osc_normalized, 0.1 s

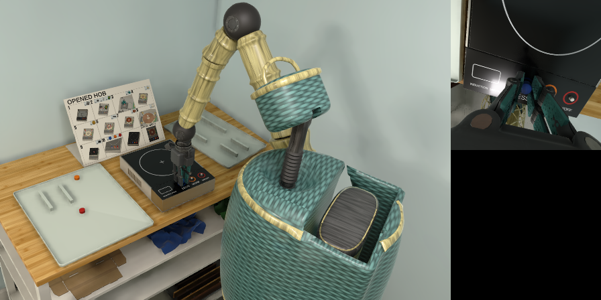R 557 -264 98, 0 0 -100, -34 -94 0, 18. Base. Camera -215 926 1233, 37 -74 -57, -86 -50 10

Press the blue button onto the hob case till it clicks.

[0.002, -0.001, -0.021, 0.000, 0.000, 0.000, 1.00, 0.000, 0.000, 0.000]
